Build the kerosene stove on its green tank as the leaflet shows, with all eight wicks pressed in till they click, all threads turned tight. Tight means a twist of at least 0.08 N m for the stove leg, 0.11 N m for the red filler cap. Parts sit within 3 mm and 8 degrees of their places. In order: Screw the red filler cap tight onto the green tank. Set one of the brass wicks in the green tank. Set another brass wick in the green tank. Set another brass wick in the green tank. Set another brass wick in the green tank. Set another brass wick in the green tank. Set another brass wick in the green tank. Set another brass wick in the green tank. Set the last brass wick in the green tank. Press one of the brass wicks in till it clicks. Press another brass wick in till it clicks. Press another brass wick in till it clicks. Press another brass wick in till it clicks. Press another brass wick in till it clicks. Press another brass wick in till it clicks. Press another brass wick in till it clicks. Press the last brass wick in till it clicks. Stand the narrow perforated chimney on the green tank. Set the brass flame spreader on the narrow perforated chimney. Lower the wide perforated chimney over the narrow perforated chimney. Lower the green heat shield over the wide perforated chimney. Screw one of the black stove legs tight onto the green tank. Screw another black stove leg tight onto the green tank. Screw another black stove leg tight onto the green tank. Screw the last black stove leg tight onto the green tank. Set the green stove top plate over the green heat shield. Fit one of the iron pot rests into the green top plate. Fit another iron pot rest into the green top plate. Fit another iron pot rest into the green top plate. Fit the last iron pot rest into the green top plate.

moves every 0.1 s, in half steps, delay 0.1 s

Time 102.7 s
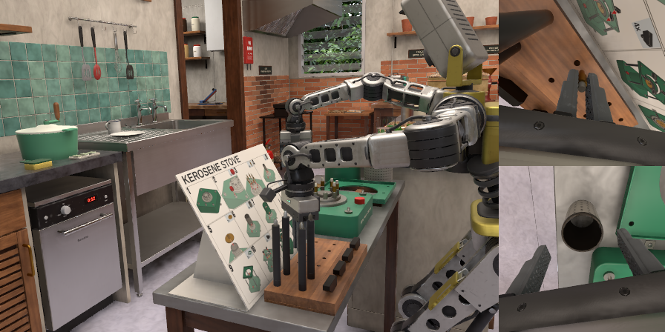C512 R539579635500600500599500484083e610510640 L526595485500600500474500596011e577530435

L535468598501510498500e454494533
L536470600501510498500e449494541
L536472600500512500500e444496550
L536474600500512500500e443494558
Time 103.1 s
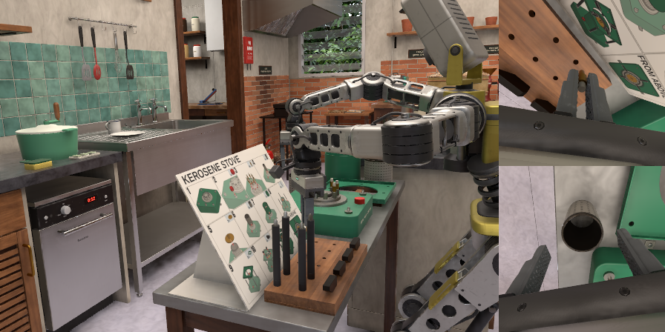C512 R539579635500600500599500484083e610509640 L532589503500600500480500598011e568529442

L536474600501510498500e446492568
L536472602501510498500e445486576
L536474602500510500500e448488579
L536474600500510500500e454488588
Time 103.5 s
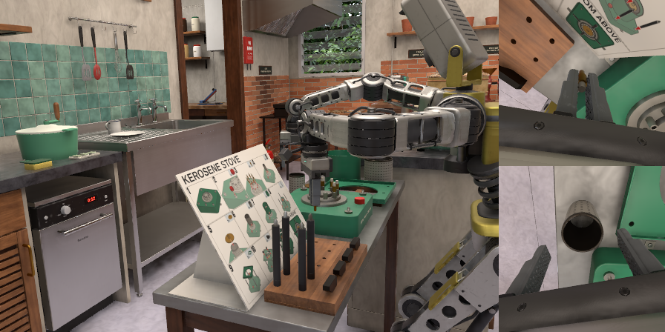C512 R539579635500600500599500484083e610510640 L541582528500600500490500599011e556527457

L536478600502510501500
L534480601502510501500
L532486594501510498500
L527498578501508498500
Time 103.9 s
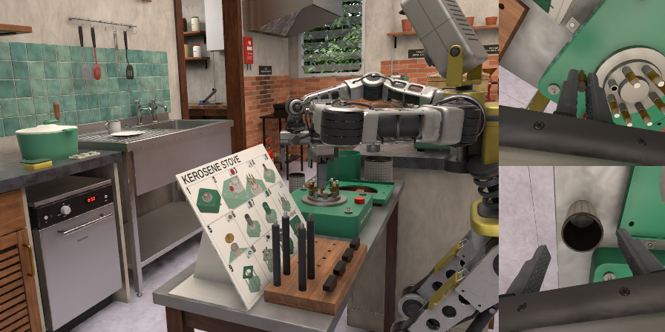C512 R539579635500600500599500484083e610510640 L548577547500600500496500600011e546525478

L518508551502506501500
L507514522
L503514503
hold
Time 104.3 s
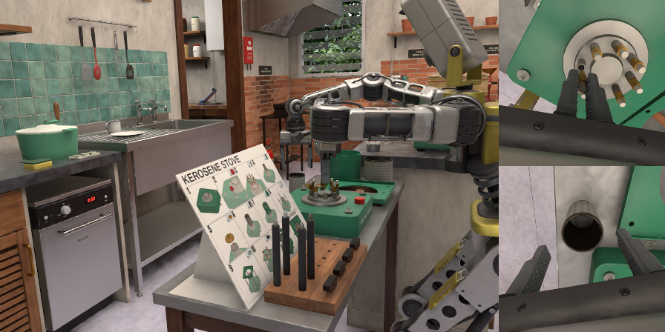C512 R539579635500600500599500484083e610510640 L553578562500600500502500600011e544525491

hold
hold
L500506500
L500512500
L500516500
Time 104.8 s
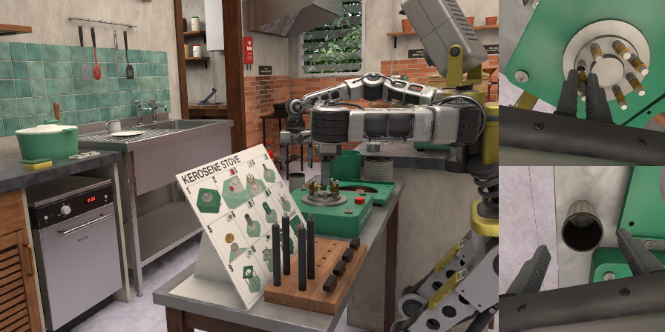C512 R539579635500600500599500484083e610510640 L554579562500600500502500600011e544526490

L500518500
L500520500
L500518500e500502500
L500512500
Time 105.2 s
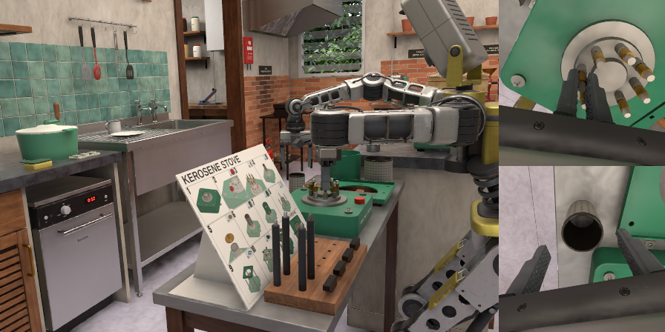C512 R539579635500600500599500484083e610510640 L554582562500600500502500600011e544528490

hold
hold
hold
L500500500
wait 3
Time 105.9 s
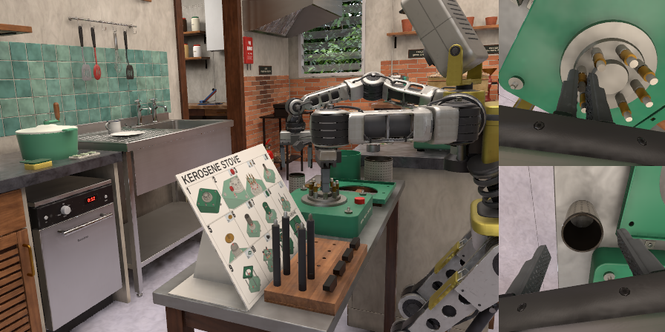C512 R539579635500600500599500484083e610510640 L554584562500600500502500600011e544528490

L500500500500500500510
L500500500500500500507
hold
hold
L500496500
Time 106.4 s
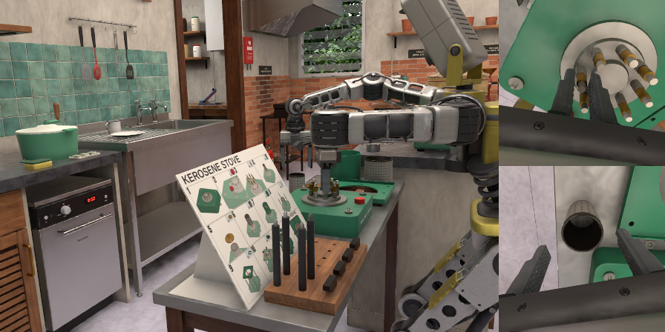C512 R539579635500600500599500484083e610510640 L554584562500600500502500600018e544528491

L500482500
L501470498
L501466498
L500472500
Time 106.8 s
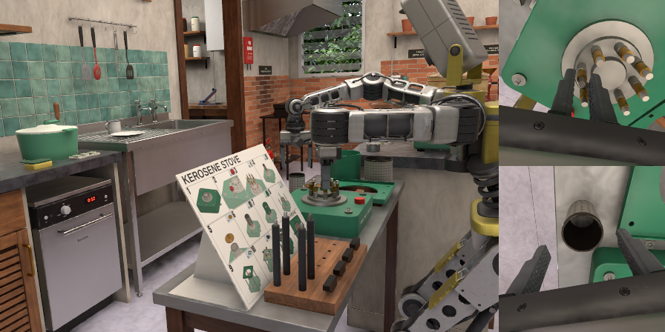C512 R539579635500600500599500484083e610510640 L554581562500600500502500600018e544526490

L500484500
hold
hold
L500502500500500500482
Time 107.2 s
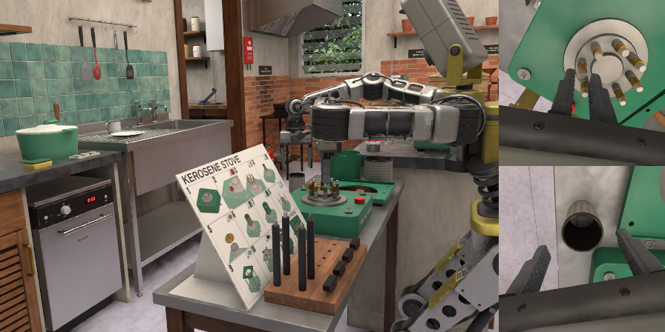C512 R539579635500600500599500484083e610510640 L554577562500600500502500600018e544525490

hold
L500500500
hold
L500504500
